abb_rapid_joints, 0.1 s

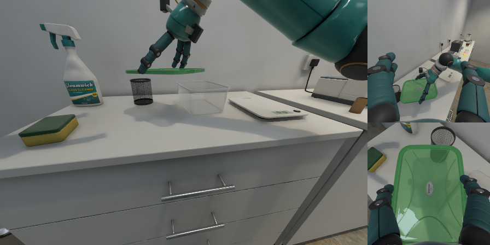R joints 79 39 -30 104 -121 86 -77, 585 -24 147, 42 45 -79, 75 -66 3, 126, tips 0 -80 142, 12 70 148, -12 82 142. L joints 73 43 5 136 -115 74 -67, 458 57 414, 59 -80 -7, -81 -59 -4, 126, tips 0 75 145, 12 -74 147, -12 -74 147. Torso joints 416. Camera 191 -15 158, 89 -15 -44, -17 -99 0
T_ROB_R: MoveAbsJ [79.4,39.2,-30.3,103.8,-120.5,86.5,-77.2], vmax, fine, tool0;
T_ROB_R: g_MoveTo 126.1;
T_ROB_R: Set_thumb [0.0,-80.1,142.5];
T_ROB_R: Set_index [11.5,70.2,147.6];
T_ROB_R: Set_middle [-11.5,82.4,142.1];
T_ROB_L: MoveAbsJ [72.7,42.5,4.5,136.5,-114.5,74.4,-67.4], vmax, fine, tool0;
T_ROB_L: g_MoveTo 126.1;
T_ROB_L: Set_thumb [0.0,75.2,145.4];
T_ROB_L: Set_index [11.5,-74.1,146.5];
T_ROB_L: Set_middle [-11.5,-74.1,146.5];
Set_torso [416.0];

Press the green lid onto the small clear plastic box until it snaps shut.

T_ROB_R: MoveAbsJ [78.2,40.3,-28.6,104.3,-125.0,88.6,-71.1], vmax, fine, tool0;
T_ROB_R: g_MoveTo 124.7;
T_ROB_R: Set_thumb [0.0,-75.3,145.1];
T_ROB_R: Set_index [11.5,69.9,147.7];
T_ROB_R: Set_middle [-11.5,74.8,145.4];
T_ROB_L: MoveAbsJ [72.6,42.5,4.5,136.5,-114.6,74.4,-67.4], vmax, fine, tool0;
